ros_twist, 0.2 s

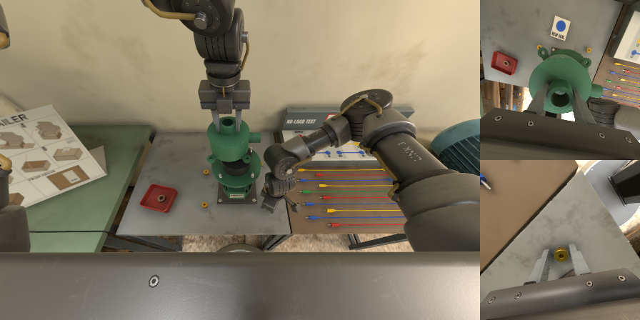R 351 -123 16, 0 0 -100, -87 48 0, 36. L 454 33 357, 0 0 -100, 0 -100 0, 44. Base. Head 0 55. Camera 124 0 667, 57 0 -82, 0 -100 0

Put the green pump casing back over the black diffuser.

right_twist: {linear: {x: 0.000, y: 0.000, z: 0.000}, angular: {x: 0.00, y: 0.00, z: 0.00}}
right_gripper: {position: 0.036}
left_twist: {linear: {x: -0.032, y: -0.076, z: -0.101}, angular: {x: 0.00, y: 0.00, z: 0.00}}
left_gripper: {position: 0.034}
cmd_vel: {linear: {x: 0.000, y: 0.000}, angular: {z: 0.00}}
head: {pan: 0.00, tilt: 0.00}
